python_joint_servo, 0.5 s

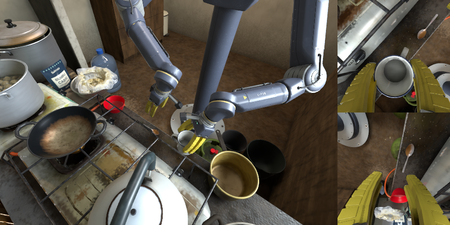R joints 67 7 -105 72 98 -101 15, 569 -42 121, 0 -31 -95, 100 1 0, 56. L joints 30 30 -49 87 64 -71 12, 618 167 95, 34 -33 -88, -70 -71 -1, 79. Camera 956 313 695, -54 -38 -75, -60 80 3
right.servo_j([1.165, 0.115, -1.836, 1.261, 1.705, -1.770, 0.254])
right.gripper.move(0.056)
left.servo_j([0.524, 0.527, -0.848, 1.516, 1.121, -1.234, 0.211])
left.gripper.move(0.079)

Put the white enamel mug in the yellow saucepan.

right.servo_j([1.165, 0.114, -1.837, 1.261, 1.705, -1.770, 0.256])
right.gripper.move(0.055)
left.servo_j([0.508, 0.575, -0.843, 1.601, 1.144, -1.267, 0.252])
left.gripper.move(0.069)
